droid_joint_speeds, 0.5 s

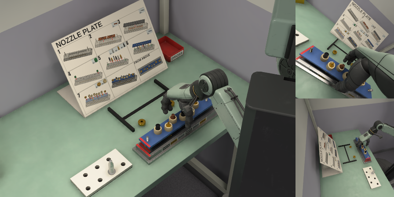R joints -47 -7 122 7 -79 -10, 337 342 80, -1 0 -100, 53 85 0, 82, tips 20 8 149, 31 108 150, 8 109 150, -13 48 80. Torso joints 755. Base. Camera -728 100 1235, 68 22 -70, 30 -96 -2

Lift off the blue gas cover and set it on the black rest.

[0.00, -0.02, -0.06, 0.00, 0.07, -0.01, 0.38, 0.000, 0.003, 0.000, 0.000, -0.008, 0.000, 0.000, -0.008, 0.000, 0.000, 0.000, 0.000, 0.000, 0.000, 0.000, 0.000]
